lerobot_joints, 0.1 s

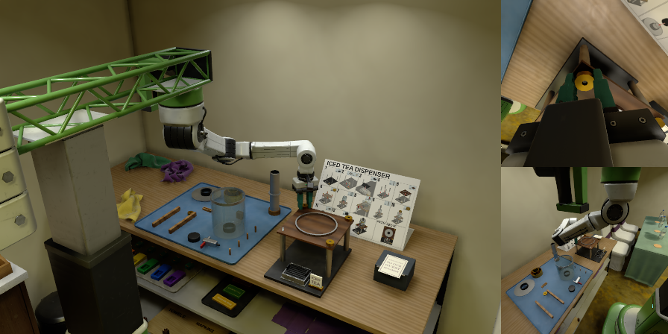R joints -19 58 84 84 -58 -92 -110, 761 -244 170, 0 0 -100, 73 -69 0, 28. Torso joints 612. Base. Camera -685 -869 1073, 77 47 -42, 51 -86 -2
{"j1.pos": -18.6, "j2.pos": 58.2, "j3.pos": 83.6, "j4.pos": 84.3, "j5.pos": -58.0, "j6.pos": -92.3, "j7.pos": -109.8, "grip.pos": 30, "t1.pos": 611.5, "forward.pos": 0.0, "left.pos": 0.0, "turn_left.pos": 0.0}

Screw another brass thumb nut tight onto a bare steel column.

{"j1.pos": -18.4, "j2.pos": 60.9, "j3.pos": 86.8, "j4.pos": 83.9, "j5.pos": -61.0, "j6.pos": -89.9, "j7.pos": -84.7, "grip.pos": 0, "t1.pos": 611.0, "forward.pos": 0.0, "left.pos": 0.0, "turn_left.pos": 0.0}
